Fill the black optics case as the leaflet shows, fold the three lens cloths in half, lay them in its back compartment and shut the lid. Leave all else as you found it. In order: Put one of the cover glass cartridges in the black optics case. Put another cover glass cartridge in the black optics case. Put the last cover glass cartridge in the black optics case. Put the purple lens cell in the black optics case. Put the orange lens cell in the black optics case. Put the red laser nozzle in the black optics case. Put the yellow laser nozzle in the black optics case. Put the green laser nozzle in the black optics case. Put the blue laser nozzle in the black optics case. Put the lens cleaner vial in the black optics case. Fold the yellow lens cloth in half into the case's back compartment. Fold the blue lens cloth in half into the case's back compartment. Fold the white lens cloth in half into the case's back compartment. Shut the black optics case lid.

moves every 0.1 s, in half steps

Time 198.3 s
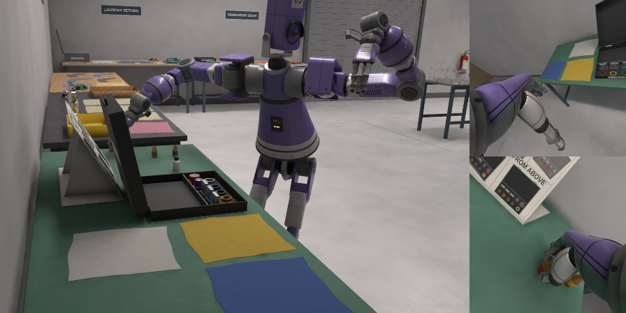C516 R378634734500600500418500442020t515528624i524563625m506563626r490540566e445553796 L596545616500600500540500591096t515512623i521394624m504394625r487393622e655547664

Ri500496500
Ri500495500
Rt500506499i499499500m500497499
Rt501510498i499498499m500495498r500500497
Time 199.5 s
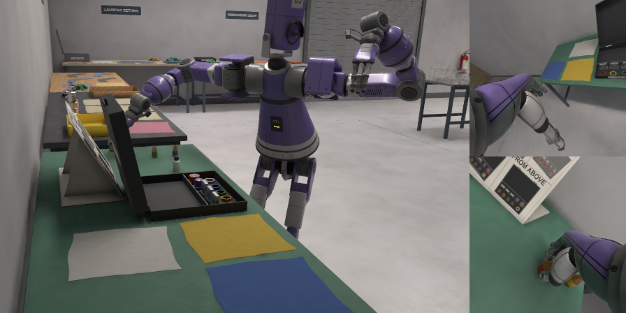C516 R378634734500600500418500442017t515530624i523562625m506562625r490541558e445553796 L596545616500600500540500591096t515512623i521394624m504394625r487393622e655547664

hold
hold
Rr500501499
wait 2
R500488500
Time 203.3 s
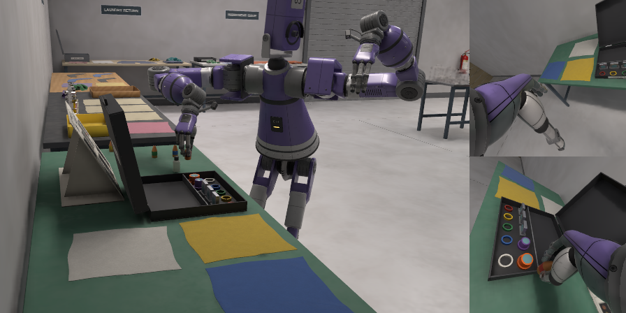C516 R459614655500600500474500403017t515530624i524561625m507562625r490543556e420558742 L596545616500600500540500591096t515512623i521394624m504394625r487393622e655547664

R558500442500496500500
R558500444500496500500
R558500444498496500500
R558500442498496500500
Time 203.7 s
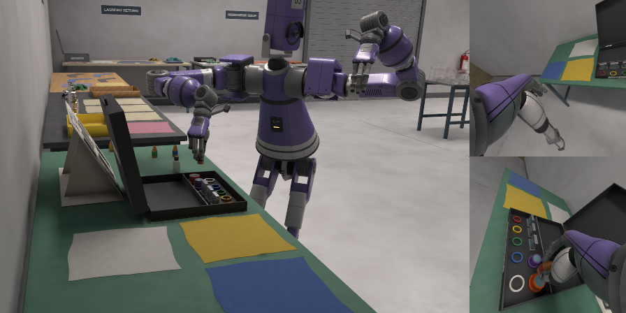C516 R472614643500600500477500403017t515529624i524561625m507562625r490543556e421560721 L596545616500600500540500591096t515512623i521394624m504394625r487393622e655547664

R556502442500496500500e527502413
R552502440500496500500
R550502436498496500500
R544504432
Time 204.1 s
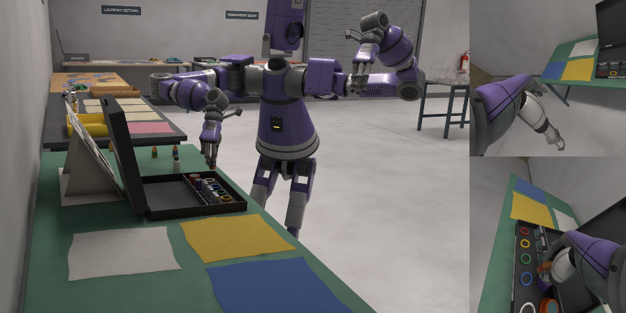C516 R483614630500600500480500402017t515529624i524561625m507562625r490543556e428561704 L596545616500600500540500591096t515512623i521394624m504394625r487393622e655547664

R537504429t501511497i499495498
R533504427t501512496m499494497
R533504425t501514496i499494498m499493497e544498438
R531504427
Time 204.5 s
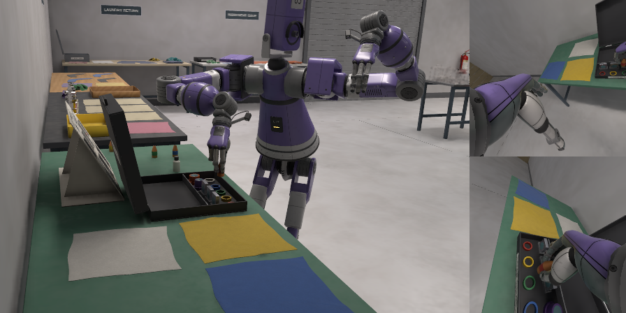C516 R490615614500600500480500402017t515530624i524561625m506562625r490543556e437562690 L596545616500600500540500591096t515512623i521394624m504394625r487393622e655547664

R533502425
R531504427m500494498
R531508427
R526520437
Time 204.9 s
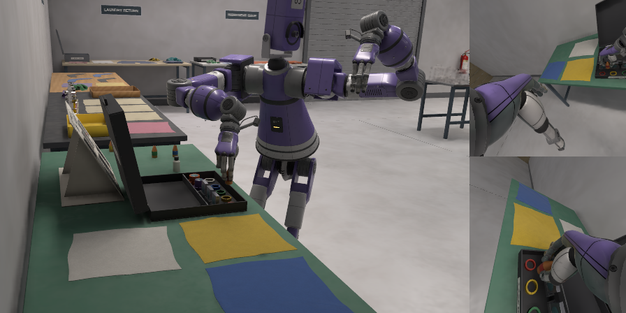C516 R497617598500600500480500402017t515530624i524562625m506562625r490543556e448563678 L596545616500600500540500591096t515512623i521394624m504394625r487393622e655547664

R520532449
R511542470e529518483
R505550486e518520491
R502542496
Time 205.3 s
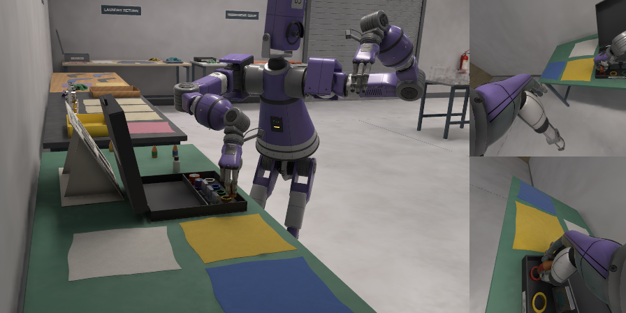C516 R500626593500600500480500402017t515530624i524562625m506562625r490543556e455566674 L596545616500600500540500591096t515512623i521394624m504394625r487393622e655547664

R500534498t501510497i499495498m500494498
R500514498t500508498i499496499m500495498
hold
hold
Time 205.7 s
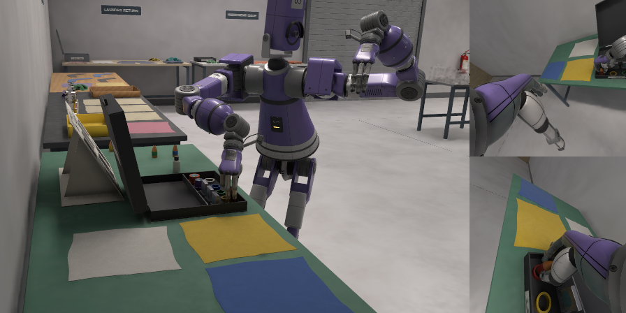C516 R500629592500600500480500402017t515530624i524562625m506562625r490543556e456569674 L596545616500600500540500591096t515512623i521394624m504394625r487393622e655547664

hold
hold
R500502500500500502500
R502504502500500504500
R502504502500500504500
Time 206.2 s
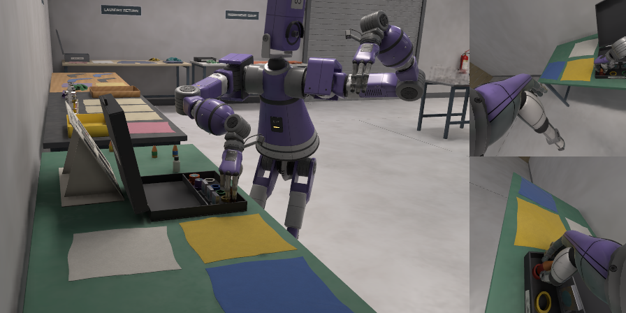C516 R500630593498600500480499402017t515530624i524562625m506562625r490543556e456569674 L596545616500600500540500591096t515512623i521394624m504394625r487393622e655547664

R502504502498500504500
R502504500498500504500
R502502500498500504500
hold
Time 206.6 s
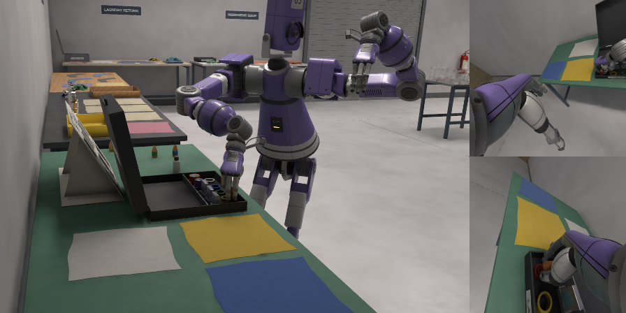C516 R500630593495600498480497402017t515530624i524562625m506562625r490543556e457569673 L596545616500600500540500591096t515512623i521394624m504394625r487393622e655547664

R500500502
hold
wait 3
R500502500
hold
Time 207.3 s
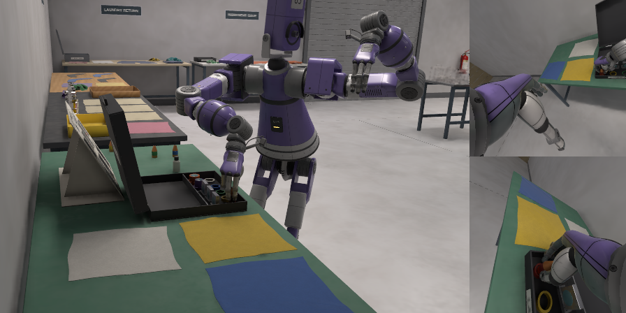C516 R500631593495600498480497402017t515530624i524562625m506562625r490543556e457570673 L596545616500600500540500591096t515512623i521394624m504394625r487393622e655547664

R500504500
R500506500
R500510500
R500508500
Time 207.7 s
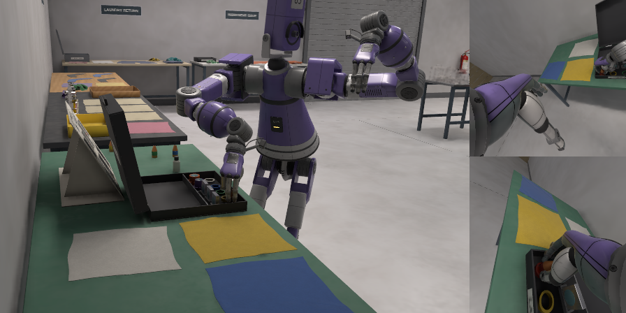C516 R500632593495600499480498402017t515530624i524562625m506562625r490543556e457570673 L596545616500600500540500591096t515512623i521394624m504394625r487393622e655547664

R500508500
R500508498
R500508500
R500500500
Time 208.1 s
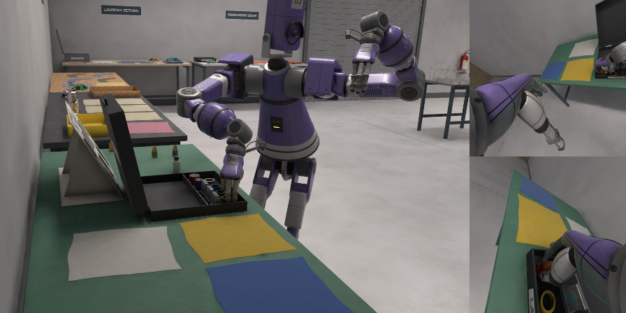C516 R500633593495600498480497402017t515530624i524562625m506562625r490543556e457571673 L596545616500600500540500591096t515512623i521394624m504394625r487393622e655547664

hold
R500500500
hold
hold
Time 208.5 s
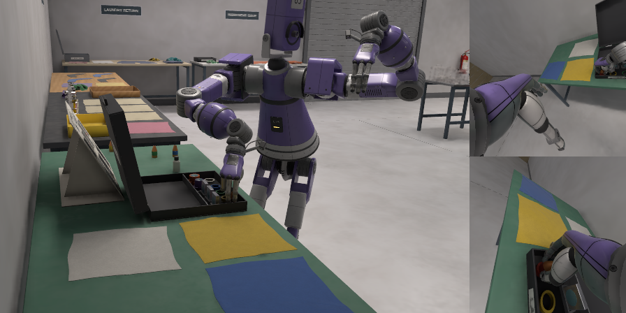C516 R500633593495600498480497402017t515530624i524562625m506562625r490543556e457571673 L596545616500600500540500591096t515512623i521394624m504394625r487393622e655547664

R500500500
Rt501507498m500496499
Rt500502500i500499500m500499500
Rt500499500i500501500m500501500
Rt500499500i500501500m500501500
Rt500498500i500502500m500502500
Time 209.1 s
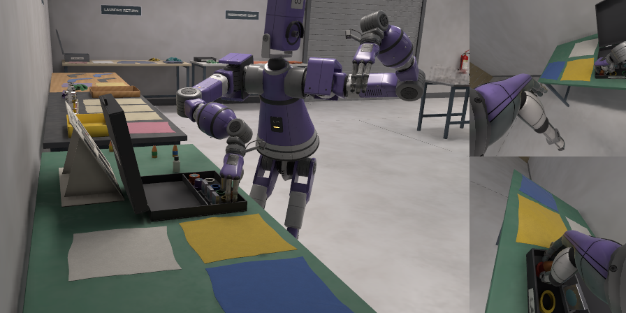C516 R500633593495600498480497402020t515528624i524563625m506564626r490543556e457571673 L596545616500600500540500591096t515512623i521394624m504394625r487393622e655547664

Rt500498500i500503500m500502500
Rt500496500i500504500m500504500
Rt500497500i500504500m500505500r500499502
Ri500503500r500499505
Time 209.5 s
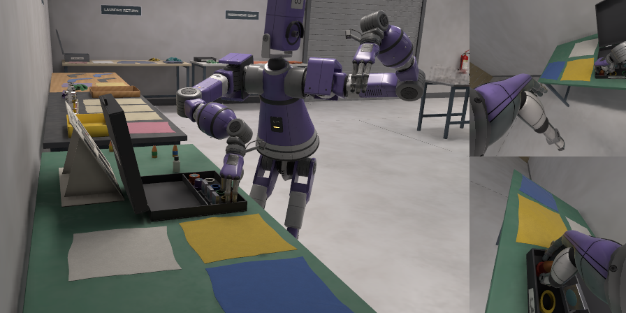C516 R500633593495600498480497402028t514525624i524567625m506568626r490543557e457571673 L596545616500600500540500591096t515512623i521394624m504394625r487393622e655547664

Ri500502500r500499505
Rr500499505
Rr500499504
Rr500498504
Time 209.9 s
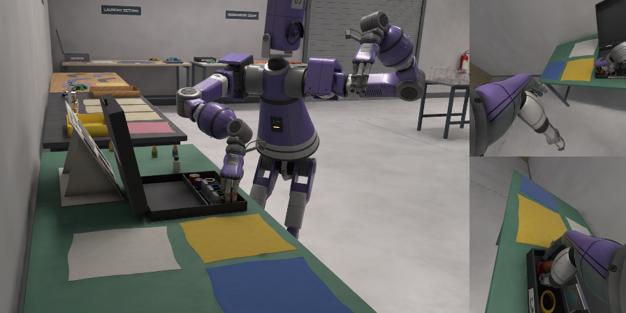C516 R500633593495600498480497402030t514524624i524568625m506570626r490541563e457571673 L596545616500600500540500591096t515512623i521394624m504394625r487393622e655547664

hold
hold
R500488500
R500476500
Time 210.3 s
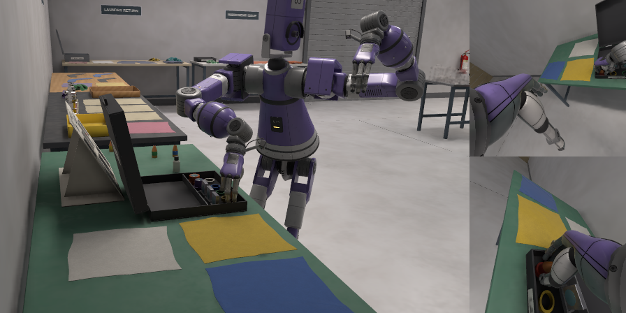C516 R500631593495600498480497402030t514524624i524568625m506570626r490540565e457571673 L596545616500600500540500591096t515512623i521394624m504394625r487393622e655547664

R500460500t501500500
R500446500
R496438506r500500501
R493440516e480464507
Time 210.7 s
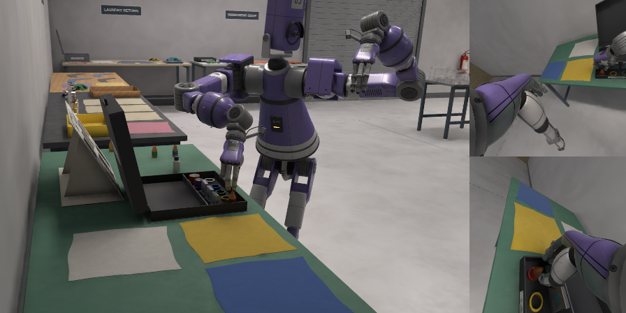C516 R499620594495600498480497402030t515524624i524569625m506570626r490540566e455566674 L596545616500600500540500591096t515512623i521394624m504394625r487393622e655547664

R483454535502500498500
R474474551
R466490563502500498500
R465496571
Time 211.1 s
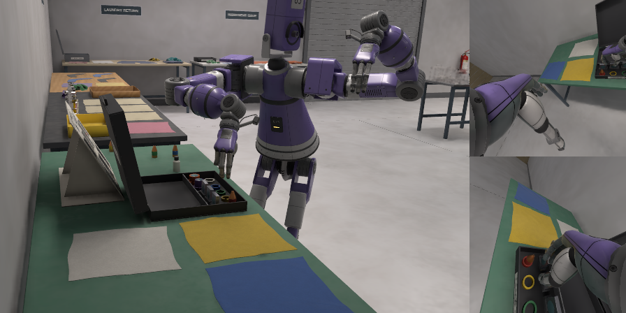C516 R494615605496600499480498402030t515524624i524569625m506570626r490540566e446562680 L596545616500600500540500591096t515512623i521394624m504394625r487393622e655547664

R465500575502500498500e444496556
R465500573e448494558
R463502573502500496500e450496562
R463502575
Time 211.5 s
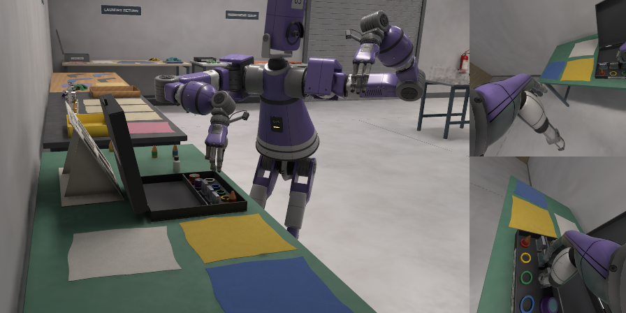C516 R486615621498600499480499402030t515524624i524569625m506570626r490540566e434561693 L596545616500600500540500591096t515512623i521394624m504394625r487393622e655547664

R463500575
R463500575502500498500
R461502571504500498500
R456500568504502498500
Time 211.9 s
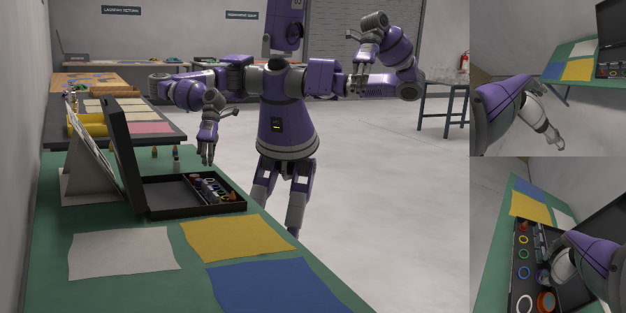C516 R478615637499600500480500402030t515524624i524569625m506570626r490540566e426562708 L596545616500600500540500591096t515512623i521394624m504394625r487393622e655547664

R448500566502506498500e471490585
R444500562500508498500e477488587
R442500558500510500500e483490585
R440500556502512500500e487492587
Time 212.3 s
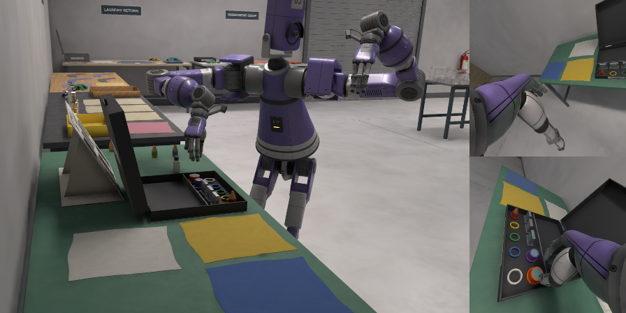C516 R466615650500600500473500404030t515524624i524569625m506570626r490540566e420560727 L596545616500600500540500591096t515512623i521394624m504394625r487393622e655547664

R438500556502512500500e493490588
R440500556500510500500
R440500556500510500500
R438500558502510500500
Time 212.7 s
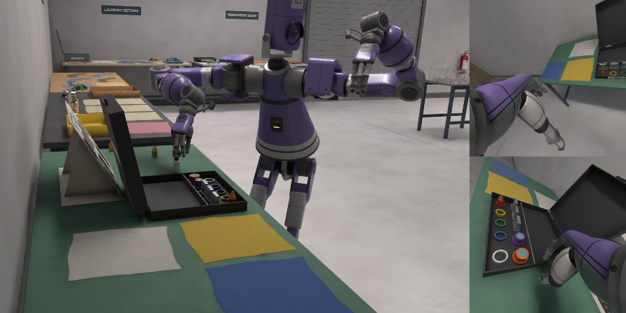C516 R452615662500600500466500406030t515524624i524569625m506570626r490540566e420558747 L596545616500600500540500591096t515512623i521394624m504394625r487393622e655547664

R440500556502510500500
R440500554500512500500
R438500556500512500500
R440502558500510500500
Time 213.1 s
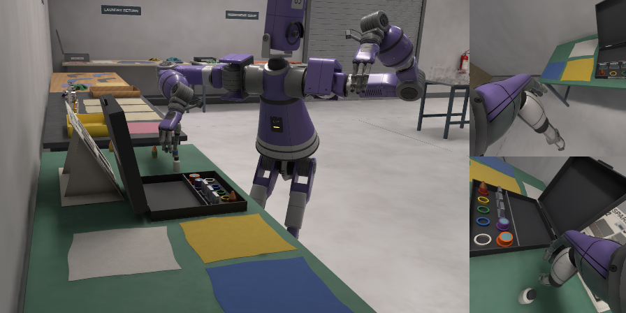C516 R439615674501600500458500409030t515524624i524569625m506570626r490540566e424555765 L596545616500600500540500591096t515512623i521394624m504394625r487393622e655547664

R440500556500510502500
R438500556500512500500
R440500556500512500500e536492561
R440500556502510500500e536496557
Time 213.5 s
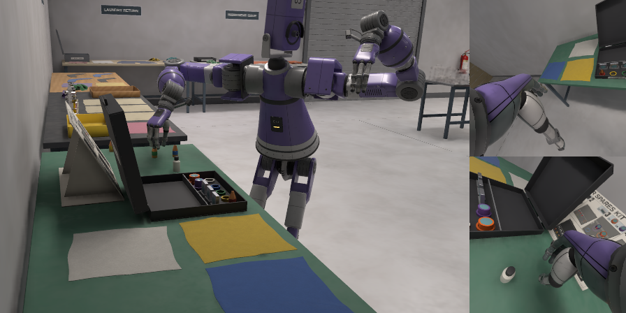C516 R426615686500600500451500413030t515524624i524569625m506570626r490540566e432552781 L596545616500600500540500591096t515512623i521394624m504394625r487393622e655547664

R440500556502510500500e536494553
R440502556500512500500
R440500556500512500500
R440500558500514500500
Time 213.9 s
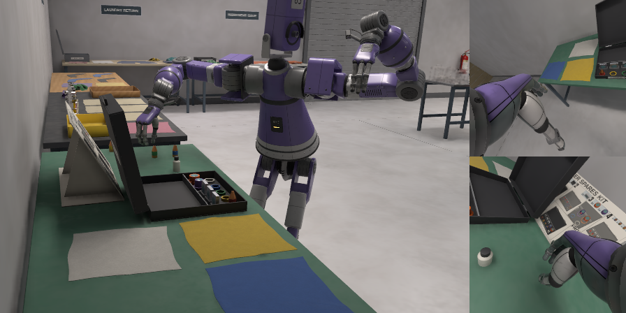C516 R413615699501600500444501417030t515524624i524569625m506570626r490540566e439550790 L596545616500600500540500591096t515512623i521394624m504394625r487393622e655547664

R440500558500516500500e529494531
R442502558500516502500e527496527
R442504560500518502500e525496523
R440504560502518500500e521494519
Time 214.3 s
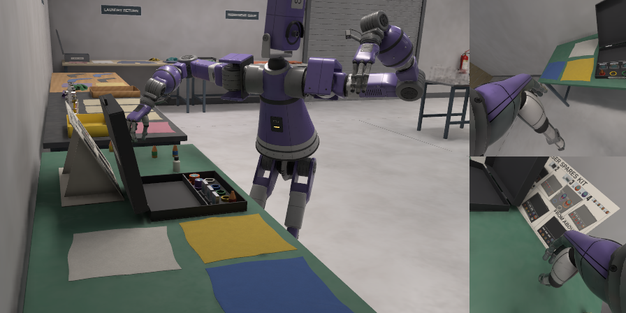C516 R401615711500600500434500425030t515524624i524569625m506570626r490540566e445549796 L596545616500600500540500591096t515512623i521394624m504394625r487393622e655547664

R440502558500518500500e516496513
R442502558500518500500e514496511
R444502560500518500500e512496510
R442502560500518500500e510498510
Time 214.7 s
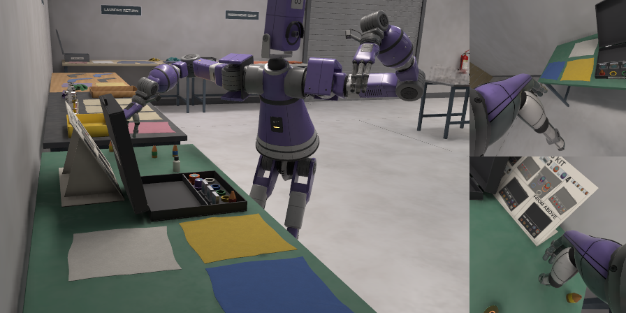C516 R389616724501600500425500434030t515524624i524569625m506570626r490540566e448548799 L596545616500600500540500591096t515512623i521394624m504394625r487393622e655547664

R440502560500520502500e506500506
R440502560502520502500e502500502
R444504560502518500500e500502500
R442502558500518500500e498504498
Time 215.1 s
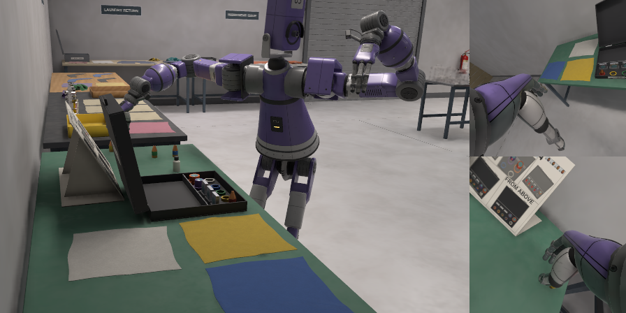C516 R376616737501600500416501446030t515524624i524569625m506570626r490540566e449548799 L596545616500600500540500591096t515512623i521394624m504394625r487393622e655547664

R442502558500518500500e496502496
R444504556500518500500e494502494
R456510546500514502500e490506492
R469520531502510502500e490508492
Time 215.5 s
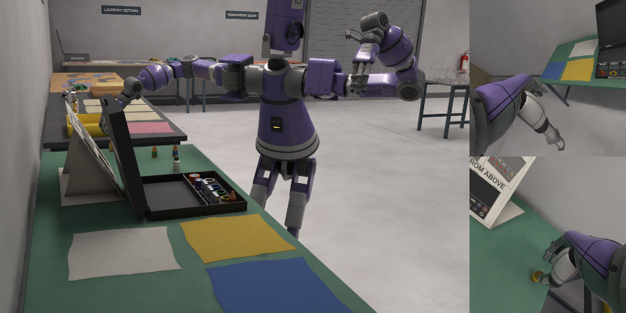C516 R365618747501600500411500455030t515524624i524569625m506570626r490540566e447549798 L596545616500600500540500591096t515512623i521394624m504394625r487393622e655547664

R487526514
R496524504
R500516500
hold
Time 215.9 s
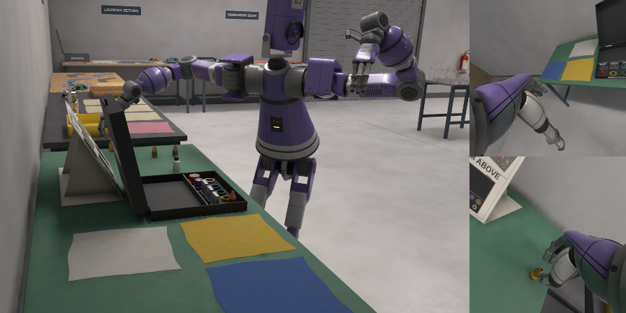C516 R364622749500600500410501457030t515524624i524569625m506570626r490540566e446550797 L596545616500600500540500591096t515512623i521394624m504394625r487393622e655547664

hold
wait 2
R500504500t500494500i500506500m500505499
R500508500
R500512500498500500500m500505500
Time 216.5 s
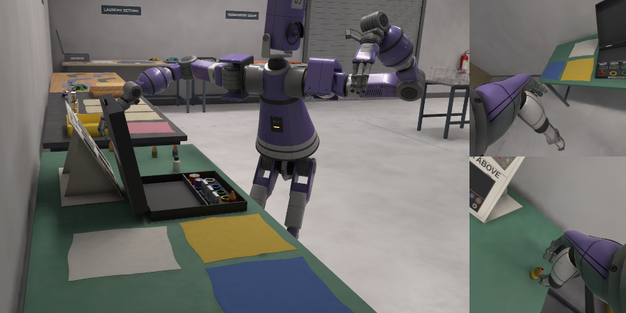C516 R364623749500600501410501457038t515520624i524573625m506573625r490540566e446550797 L596545616500600500540500591096t515512623i521394624m504394625r487393622e655547664

R500516498i500502500
R502522498
R502526500500502500500
R500526500
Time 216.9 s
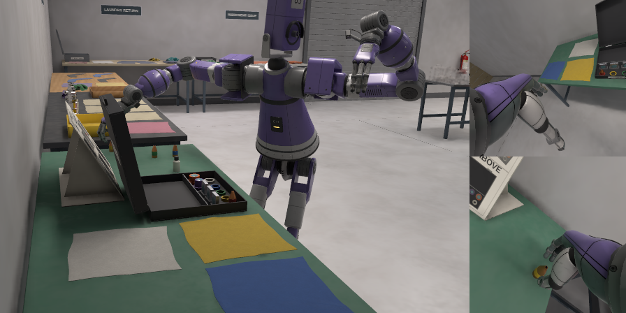C516 R364627748500600500410500457041t515519624i524575625m506575625r490540566e445551796 L596545616500600500540500591096t515512623i521394624m504394625r487393622e655547664

R500526500
R500524500
R500520500
R500514500
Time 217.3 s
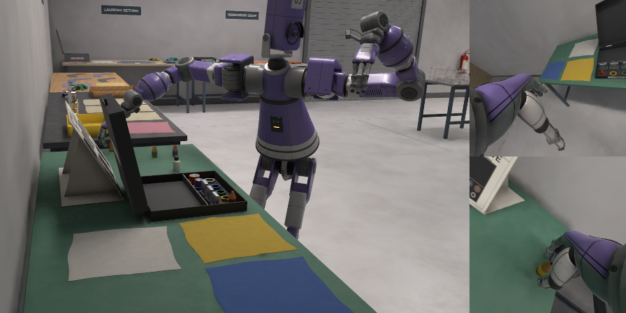C516 R364632749500600500409500457041t515519624i524575625m506575625r490540566e443552795 L596545616500600500540500591096t515512623i521394624m504394625r487393622e655547664

R500510500
R500506500
hold
hold
Rt500503500i500497500m500497500
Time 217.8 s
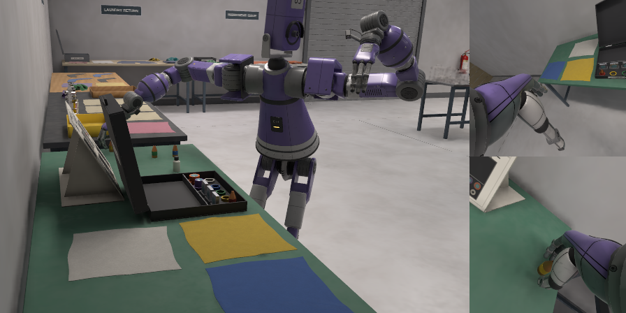C516 R364634748500600500410500457041t515519624i524575625m506575625r490540566e443552794 L596545616500600500540500591096t515512623i521394624m504394625r487393622e655547664

Rt500506500i500495500m500495500
Rm500495500
Rt500505500i500495500m500495500
Rt500504500i500495500m500495500
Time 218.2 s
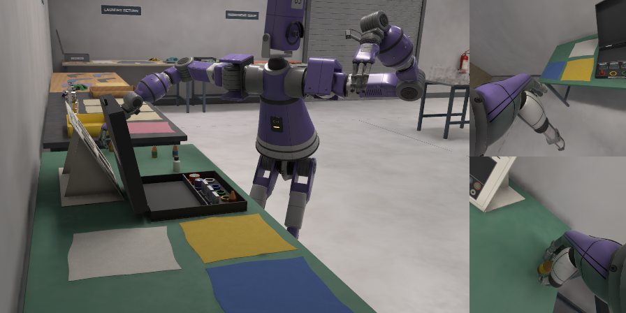C516 R364634748500600500410500457029t515525624i524569625m506569625r490540566e443552794 L596545616500600500540500591096t515512623i521394624m504394625r487393622e655547664

Rt500504500i500495500m500495500
Rt500504500i500495500m500495500
Rt500504500i500495500m500495500
Rt500504500i500495500m500495500
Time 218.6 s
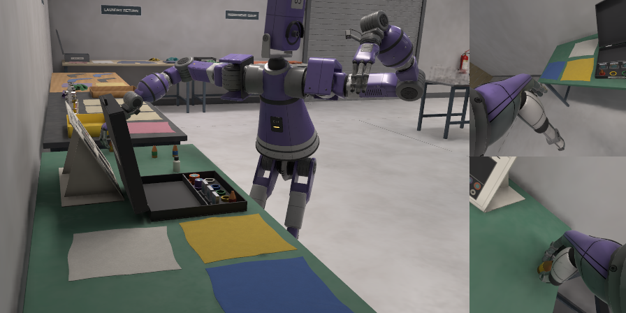C516 R364634748500600500410500457020t515529624i524563625m506564626r490540566e443552794 L596545616500600500540500591096t515512623i521394624m504394625r487393622e655547664

Rt500502500i500495500m500499500
Rt500503499i499499499m500498499
Rt500509498i499497499m500496498r500500498
Rt501513496i499496498m500494497r500500497
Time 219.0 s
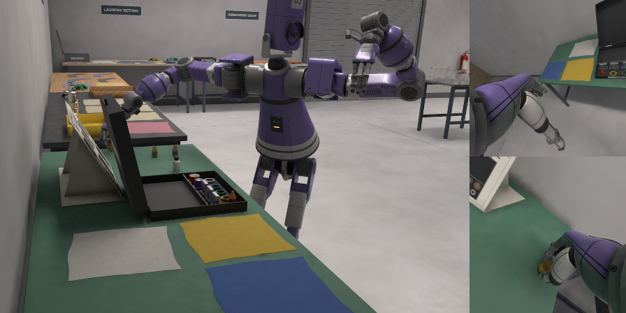C516 R364634748500600500410500457018t515530624i524562625m506563626r490540565e443552794 L596545616500600500540500591096t515512623i521394624m504394625r487393622e655547664

Rt501510497m500495498
Rt501510497i499494498m500494498r500500497
Rr500500497
Rt500511498
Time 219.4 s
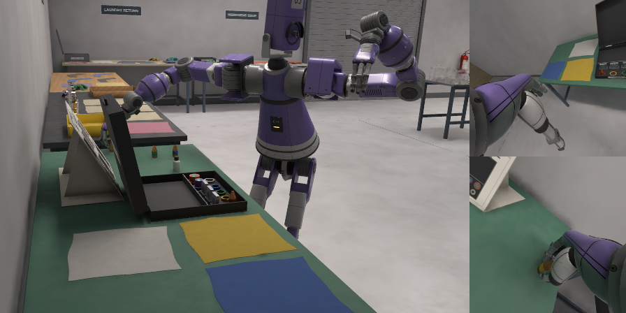C516 R364634748500600500410500457017t515530624i524562625m506562625r490540561e443552794 L596545616500600500540500591096t515512623i521394624m504394625r487393622e655547664

Rt500511497m500494498r500500497
hold
Rt501512497r500501497
hold
Rm500493497r500501498
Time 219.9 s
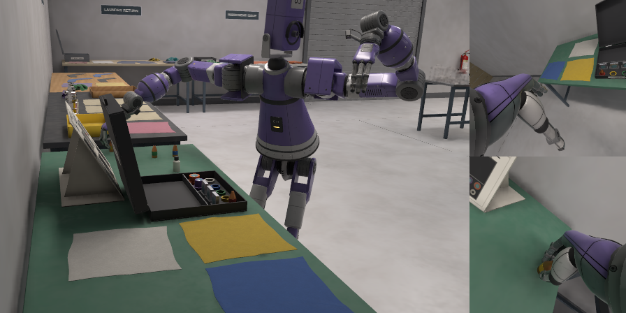C516 R364634748500600500410500457017t515530624i524561625m506562626r490541558e443552794 L596545616500600500540500591096t515512623i521394624m504394625r487393622e655547664

Rt501513496r500501498
hold
Ri499494498m499493497r500501499
Rr500501500
Rt501514496m499492497
R500498500i499493498
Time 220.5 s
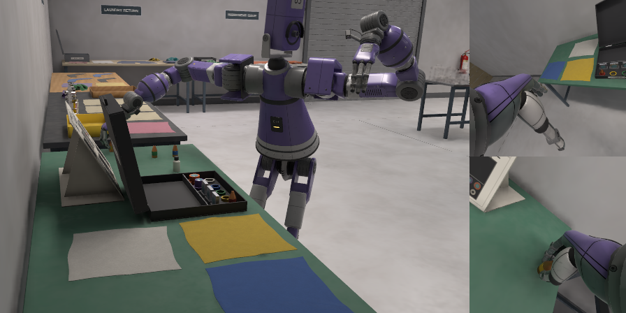C516 R364634748500600500410500457016t515530624i524561625m506562625r490543556e443552794 L596545616500600500540500591096t515512623i521394624m504394625r487393622e655547664

R500488500
R500476500e510502510
R500462500
R500448498
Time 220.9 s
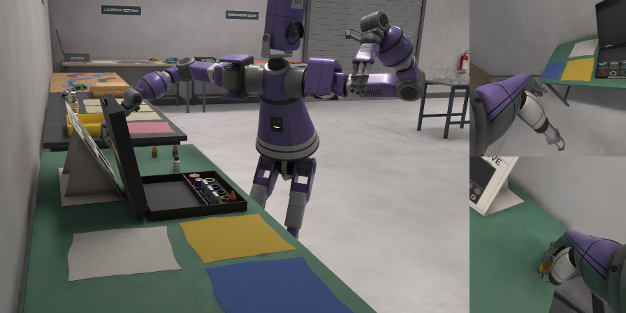C516 R364629748500600500410500457016t515530624i524561625m506562625r490543556e444552796 L596545616500600500540500591096t515512623i521394624m504394625r487393622e655547664

R506440496500498500500
R512438490500496500500
R521450479500492500500
R533466467500488500500
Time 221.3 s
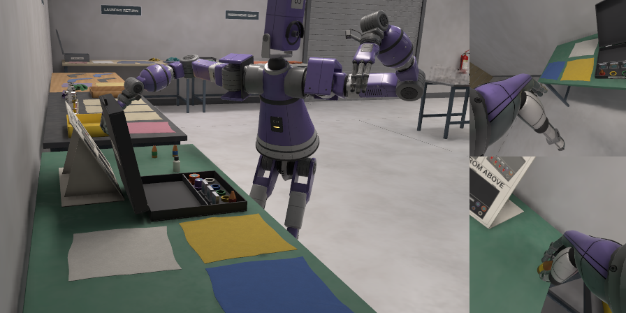C516 R367617746500600500411500455016t515530624i524561625m506562625r490543556e447549798 L596545616500600500540500591096t515512623i521394624m504394625r487393622e655547664

R546482454500484500500
R554492446500482500500e510500508
R556498444500480500500
R556498444500480498500
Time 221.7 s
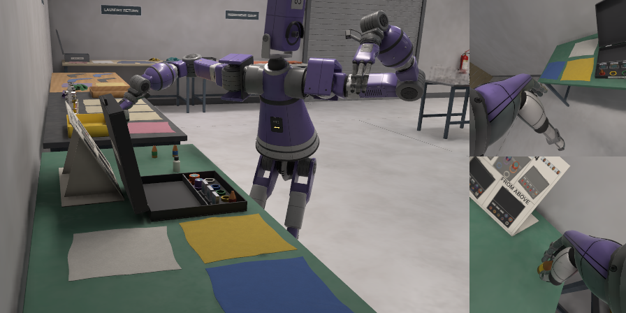C516 R378614736499600500417499444016t515530624i524561625m506562625r490543556e450548800 L596545616500600500540500591096t515512623i521394624m504394625r487393622e655547664

R558498442500480498500
R558498444498480500500
R558498444498480500500e496504496
R558498444500480500500e492508494
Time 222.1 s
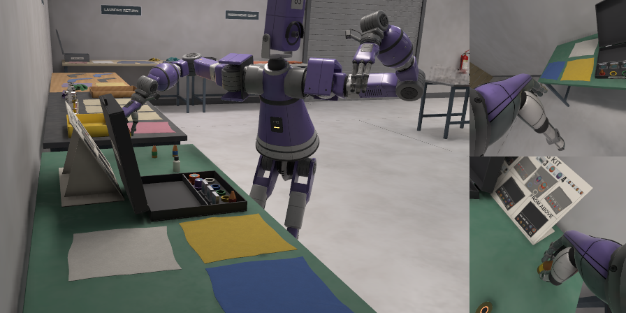C516 R390614724499600500427499432016t515530624i524561625m506562625r490543556e450547800 L596545616500600500540500591096t515512623i521394624m504394625r487393622e655547664

R558498442500480498500e490506494
R556498444500482498500e486504489
R558498442500480500500
R558496444500480500500
